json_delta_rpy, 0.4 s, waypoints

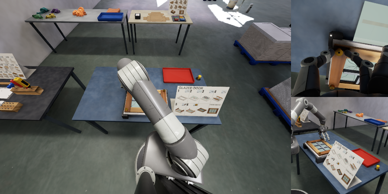R 555 440 921, -1 0 -100, 28 -96 -1, 30, tips 0 -28 175, 30 125 157, 0 26 178, -30 125 157. Base. Head 11 57. Camera 9 170 1681, 53 11 -84, 19 -98 0

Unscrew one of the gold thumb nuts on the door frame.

{"arm": {"position": {"x": 0.4, "y": 0.7, "z": 0.2}, "rotation": {"roll": -0.4, "pitch": -0.1, "yaw": -34.0}, "grip": 0.05, "thumb": {"thumb_x": 0.0, "thumb_y": 7.4, "thumb_z": 0.7}, "index": {"index_x": 0.0, "index_y": 0.0, "index_z": 0.3}, "middle": {"middle_x": 0.0, "middle_y": -6.6, "middle_z": 0.0}, "ring": {"ring_x": 0.0, "ring_y": -1.1, "ring_z": 1.1}}, "head": {"pan": -0.9, "tilt": 0.4}}
